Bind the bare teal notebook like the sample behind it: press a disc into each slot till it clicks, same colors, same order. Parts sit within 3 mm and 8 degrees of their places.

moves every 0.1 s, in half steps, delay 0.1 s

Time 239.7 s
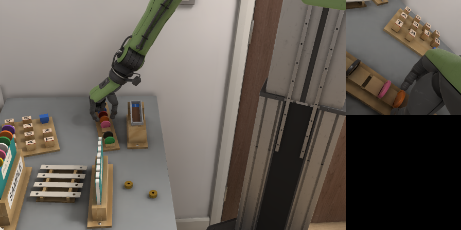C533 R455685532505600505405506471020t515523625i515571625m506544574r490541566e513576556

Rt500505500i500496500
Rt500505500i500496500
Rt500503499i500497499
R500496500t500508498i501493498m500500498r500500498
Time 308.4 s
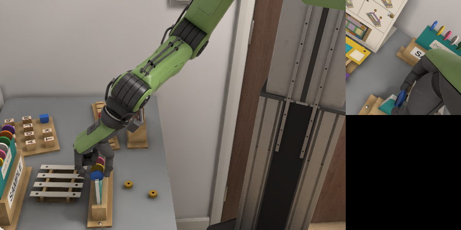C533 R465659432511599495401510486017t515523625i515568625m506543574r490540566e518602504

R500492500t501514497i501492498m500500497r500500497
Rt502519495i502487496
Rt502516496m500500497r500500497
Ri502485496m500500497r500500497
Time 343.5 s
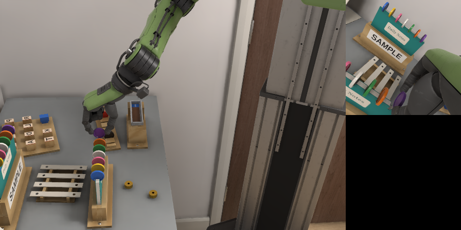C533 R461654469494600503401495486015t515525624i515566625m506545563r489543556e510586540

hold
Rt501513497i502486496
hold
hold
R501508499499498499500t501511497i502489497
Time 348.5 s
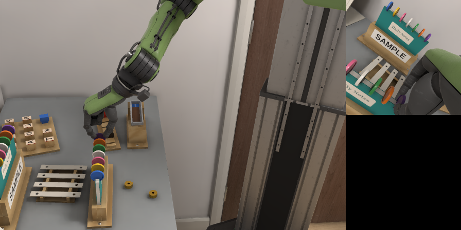C533 R462657468495600501401496484008t514530624i516563625m507544569r490541561e511588539

R494516508t500498500i500501500
Rt499496500i500505500
Rt498494500i499509500m500500501r500500501
Rt498493500i498511501m500500502r500499503
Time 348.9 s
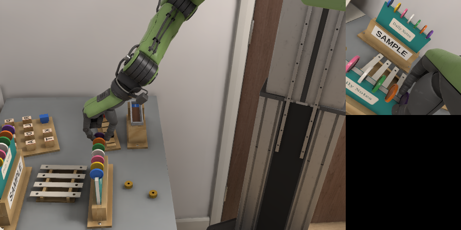C533 R462659468497600502401497485011t516527624i516563624m507544569r490541561e512589539

Ri498512501m500499503r500499503
Rt501505501i499503502m499500504r500499503
Rt501506501i500502501r500500502
R501498499t501506500i500501500
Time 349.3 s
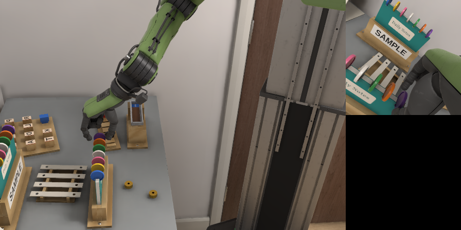C533 R461659469497600502401497485018t514524625i515572626m506543573r490540565e512589539

Ri500496499m500500501
Rt501508498i501490498m500500499r500500499
R499496499t501513496i501485497m500500497r500500497
R499492499499500501500t502516495i502485496
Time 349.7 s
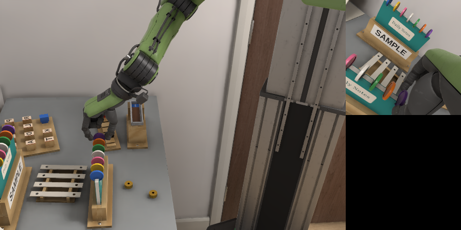C533 R462659469497600502401497485015t515527625i515569625m506544573r490540565e512589539

R500492500t502517495i502485496m500500497r500500497
Rm500500497r500500497
Rm500500497
Rm500500497r500500497
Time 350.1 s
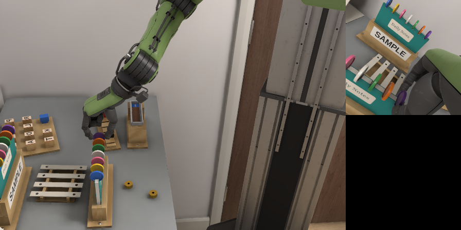C533 R461658469496600502401496485014t515527624i516568625m506544569r490540561e512588540

Rt501513497i501490498
R500502500t500504499i500497499m500500501r500500501
R500506500501500499500t500499500i500501500
Rt500498500i500502500
R500498500500500500500t500497500i500503500
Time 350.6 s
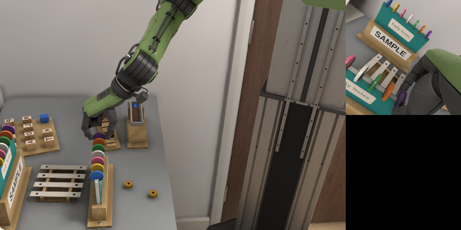C533 R461659469496600502401497485016t515525624i515569625m506544568r490540560e512588539

R501484499t500496500i500504500
R504472501500500503500t500488500i500511500m500500503r500500502
R514460503501498504500t500490500i500509500m500500504r500500504
R527450502m500500504r500500504
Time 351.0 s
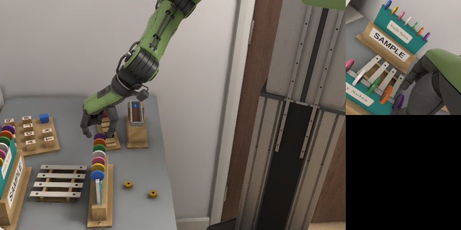C533 R462656469495600502401496485025t515519625i515575625m506544569r490540561e511587540

R537446503503498503500m500500503
R541446505503498503500
R538452505r500500501
R532462505501498501500
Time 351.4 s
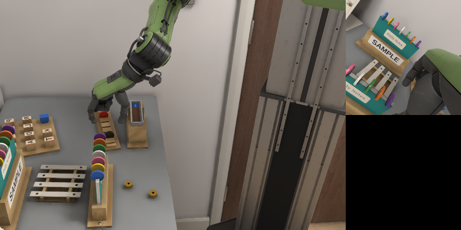C533 R468644470492600503402493484034t515513624i515581625m506543574r490540565e507581545

R520478503
hold
hold
hold
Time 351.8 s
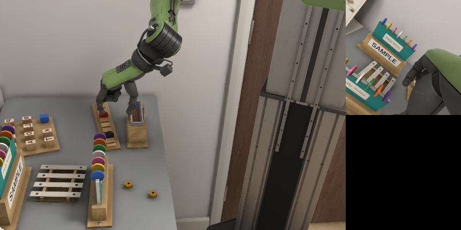C533 R473639471491600504402492483035t515512624i515581625m506544574r490540566e506578547

hold
hold
hold
hold
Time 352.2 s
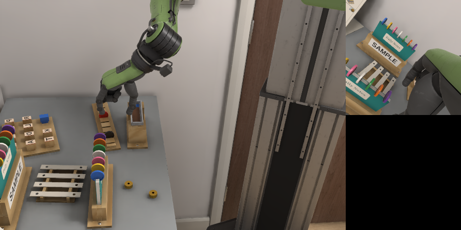C533 R473639471491600504402492483035t515512624i515581625m506544574r490540566e506578547

hold
hold
hold
hold
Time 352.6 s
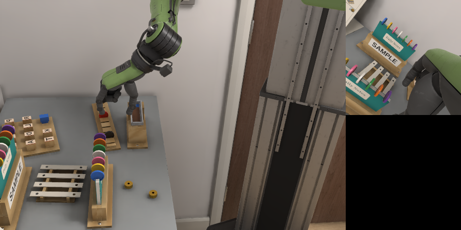C533 R473639470491600504402492483035t515512624i515581625m506544574r490540566e506578546

done
